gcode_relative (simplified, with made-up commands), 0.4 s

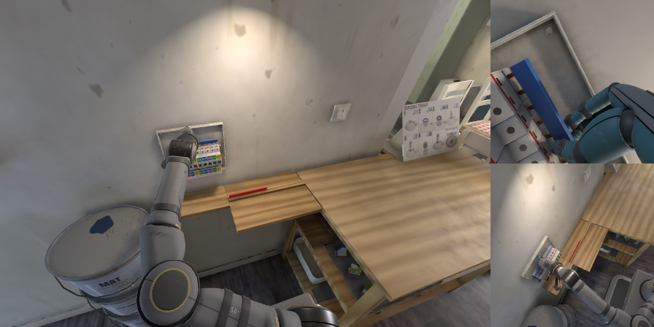R 667 135 1131, 54 -27 -80, 83 6 55, 6, tips 14 29 104, 18 47 106, 3 48 105. Base. Head -17 38. Camera 22 135 1526, 75 -23 -62, -29 -96 0

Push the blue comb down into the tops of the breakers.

G91 G1 X-7.1 Y11.5 Z8.1 A10.7 B-2.2 C3.5 S12.4
M100 (thumb) -1.2 -1.4 0.1
M100 (index) 0.0 4.2 -1.1
M100 (middle) -0.1 2.3 -0.1
